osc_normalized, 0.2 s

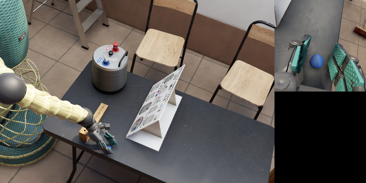R 817 -277 33, 66 -5 -75, -8 -100 0, 48. Camera 1081 -1120 1535, -13 64 -76, 94 31 10

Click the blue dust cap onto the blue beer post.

[0.000, 0.003, -0.003, 0.000, 0.000, 0.000, 0.86]
